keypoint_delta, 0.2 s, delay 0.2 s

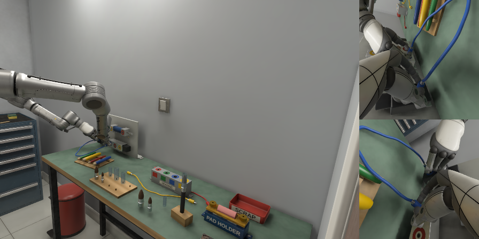R -458 509 1363, 31 90 30, -71 0 71, 1, tips 18 38 122, 19 62 124, 7 49 68, -11 46 60. L -570 507 1445, 38 76 53, -82 1 57, 2, tips 18 -37 122, 19 -62 123, 7 -49 68, -11 -47 60. Base. Camera 567, 1 22 98, 100 -6 0

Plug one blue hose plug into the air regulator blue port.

R497504489507487528511487520t507528485i505475483m500500500r500500500 L501500501503501497496501502t503473487i504523485m500500500r500500500 B500500500
